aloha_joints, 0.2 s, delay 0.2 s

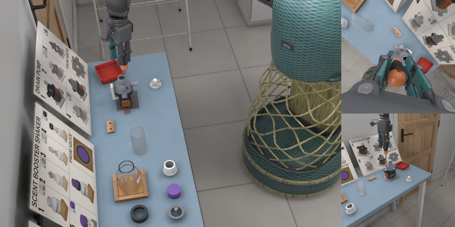R joints 134 36 53 83 -60 -85 -141, 833 -266 278, 9 -3 -100, -8 -100 2, 31. Torso joints 486. Camera 1584 916 1433, -43 -53 -73, -73 68 -6
[2.344, 0.635, 0.925, 1.448, -1.042, -1.479, -2.456, 0.28, 0.486]

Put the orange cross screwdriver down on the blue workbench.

[2.511, 0.574, 0.796, 1.712, -1.138, -1.378, -1.635, 0.00, 0.487]
